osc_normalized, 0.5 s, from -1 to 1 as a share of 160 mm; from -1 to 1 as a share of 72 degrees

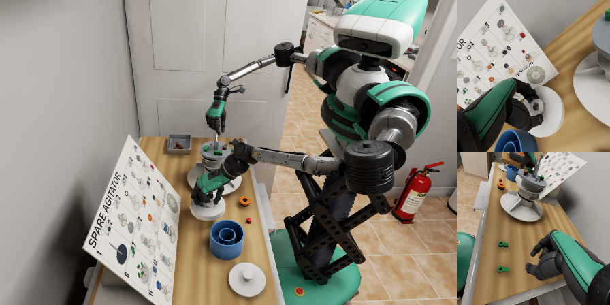R 473 -250 77, -17 11 -98, 54 84 0, 8, tips 15 30 125, 15 64 125, 6 43 74, -9 40 66, -22 39 60. L 540 215 87, 1 1 -100, -100 0 -1, 30, tips 15 -22 125, 24 -68 125, 6 -67 125, -10 -43 56, -22 -42 51. Base. Camera 570 923 751, -10 -83 -56, -99 8 6

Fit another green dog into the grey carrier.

[-0.296, -0.028, -0.165, 0.001, -0.001, 0.257, 0.84, 0.000, 0.000, 0.000, 0.000, 0.000, 0.000, 0.000, 0.000, 0.000, 0.000, 0.000, 0.000, 0.000, 0.000, 0.000, 0.000, 0.000, 0.000, 0.000, 0.000, 0.000, 0.68, 0.000, 0.000, 0.000, 0.000, 0.000, 0.000, 0.000, 0.000, 0.000, 0.000, 0.000, 0.000, 0.000, 0.000, 0.000, 0.000, 0.000, 0.000]
